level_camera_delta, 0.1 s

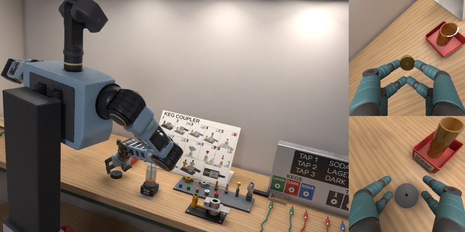R -190 827 1560, -28 77 58, 90 0 44, 62, tips 19 -39 131, 19 40 131, -19 40 131, -19 -39 131. L -325 705 1724, 24 82 52, 54 33 -77, 23, tips 19 20 131, 19 -19 130, -19 -6 126, -19 5 126. Base. Camera 1730, 4 33 94, 99 -11 0

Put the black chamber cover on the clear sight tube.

R499514499500500500489t500503500i500496500m500496500r500505500 L500500500500500500484t500482494i501527487m500512493r500488493 B500500500
